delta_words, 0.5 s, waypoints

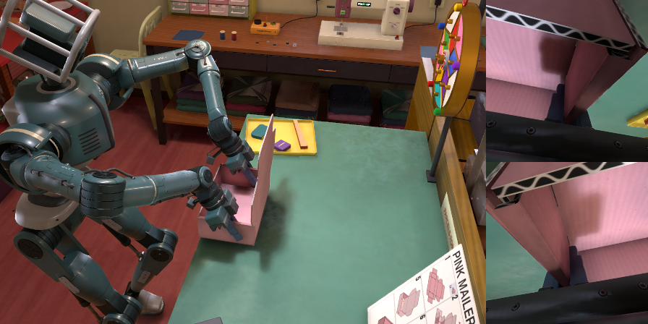R -18 940 920, 49 86 -11, 21 0 98, 9. L 31 941 1160, 50 86 -10, 22 -1 98, 9. Base. Camera 1848, 0 60 80, 100 1 0

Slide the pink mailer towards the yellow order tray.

R right 1 away 1 tipaway 0 close 1 L right 2 down 2 away 1 tipaway 0 close 1 B556563504
